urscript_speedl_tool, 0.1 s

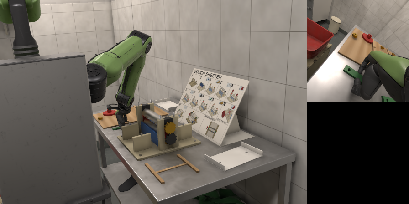R -201 537 1357, 0 100 0, -31 0 95, 6, tips 18 32 106, 18 61 108, 7 45 63, -10 42 56. Base. Camera 533, -2 28 96, 100 6 0

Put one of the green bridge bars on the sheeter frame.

speedl(in_tool([0.003, 0.002, -0.026, -0.04, 0.04, -0.02]), a=5)
rq_move(255)
set_thumb([0.000, 0.000, 0.000])
set_index([0.000, 0.000, 0.000])
set_middle([0.000, 0.000, 0.000])
set_ring([0.000, 0.000, 0.000])
set_base([0.000, 0.000, 0.00])
